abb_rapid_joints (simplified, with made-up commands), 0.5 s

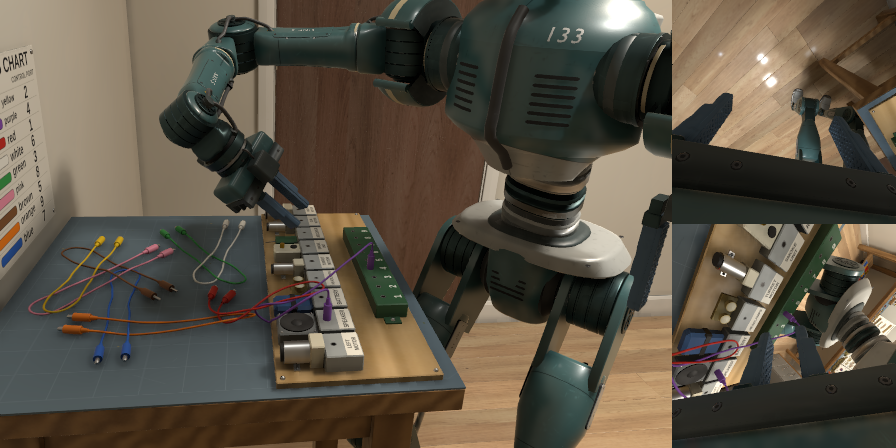R joints 86 60 -101 104 -51 92 -60, 310 -224 134, -64 35 -69, -77 -30 57, 26. L joints 101 74 -89 117 -82 99 -137, 379 334 227, 0 0 -100, 0 -100 0, 110. Torso joints 389. Base. Camera 862 368 444, -68 -63 -37, -69 72 5
T_ROB_R: MoveAbsJ [86.5,59.8,-101.4,103.8,-51.1,92.4,-60.1], v10, fine, tool0;
T_ROB_R: g_MoveTo 26.3;
T_ROB_L: MoveAbsJ [100.9,74.4,-88.5,117.0,-81.9,99.3,-136.6], v10, fine, tool0;
T_ROB_L: g_MoveTo 110.0;
Set_torso [389.0];
Set_base [0.0,0.0,0.0];

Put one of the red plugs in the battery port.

T_ROB_R: MoveAbsJ [94.6,41.7,-112.3,89.0,-63.5,103.7,-24.4], v150, fine, tool0;
T_ROB_L: MoveAbsJ [100.9,74.4,-88.5,116.9,-81.8,99.4,-136.7], v10, fine, tool0;
